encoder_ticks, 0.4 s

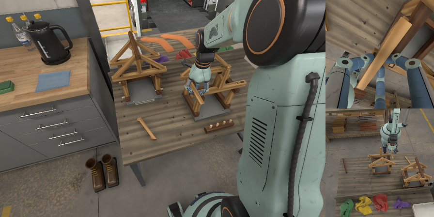R joints 13 21 99 1 52 78, 475 -112 1008, 0 -1 -100, -2 -100 1, 22, tips 0 -22 146, 15 10 145, -14 10 145. Torso joints 283. Base. Head -17 53. Camera 43 188 1526, 58 -18 -80, -30 -96 0
2195,2290,3175,2063,2640,2933,22,0,-22,146,15,10,145,-14,10,145,283,0,0,2048,1853,2648

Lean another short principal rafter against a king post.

2195,2279,3168,2063,2658,2933,0,0,-7,140,4,2,139,-2,1,138,283,0,0,2048,1853,2648
